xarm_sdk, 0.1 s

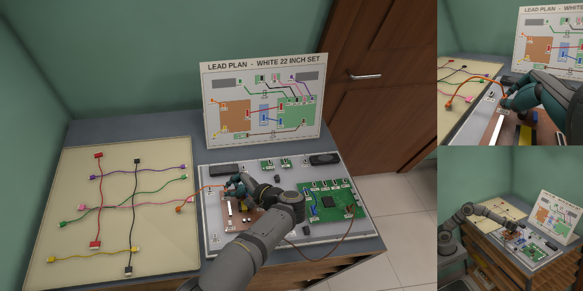R 544 -179 906, 8 70 -71, 100 -9 3, 2, tips 14 30 104, 13 50 106, 5 38 53. Base. Camera 208 -112 1601, 58 -7 -81, -12 -99 0
arm.set_servo_cartesian([544.3, -179.5, 906.4, 177.9, -44.8, 86.5])
arm.set_gripper_position(17)
arm.move_thumb(13.6, 29.7, 104.4)
arm.move_index(13.1, 50.0, 105.5)
arm.move_middle(5.5, 37.8, 52.6)
base.move(0.0, 0.0, 0.0)

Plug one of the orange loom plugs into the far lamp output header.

arm.set_servo_cartesian([544.1, -179.5, 902.7, 176.9, -44.9, 87.8])
arm.set_gripper_position(6)
arm.move_thumb(14.8, 42.3, 100.0)
arm.move_index(15.2, 37.3, 101.2)
base.move(0.0, 0.2, 0.0)
